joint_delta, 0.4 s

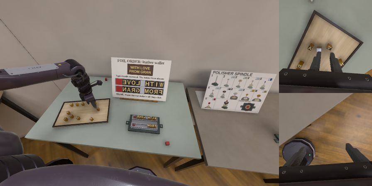R joints 6 15 69 98 1 -114 -48, 223 -639 86, 0 0 -100, -39 -92 0, 110. L joints 106 64 -127 93 -67 6 -109, 466 397 85, 0 0 -100, -73 -68 0, 24. Torso joints 798. Base. Head 11 49. Camera 130 16 656, 64 13 -75, 20 -98 0

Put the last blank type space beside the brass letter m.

R500501500501500499500500 L462506514450515498473500 T499 B500500500 E499500
